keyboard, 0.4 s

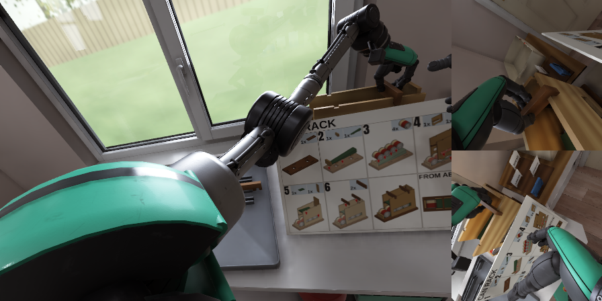R 339 180 328, -71 47 52, 63 75 19, 96, tips 15 -12 123, 21 106 124, 4 106 125, -13 107 122, -28 104 102. L 406 266 549, 10 94 33, -97 2 25, 9, tips 14 -34 124, 24 -58 126, 6 -57 125, -10 -43 56, -22 -41 51. Base. Head 63 27. Camera 521, -14 54 83, 97 25 0

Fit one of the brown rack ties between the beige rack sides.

L> z7 thumb 0 6 1 index 0 -4 0 middle 0 -5 1
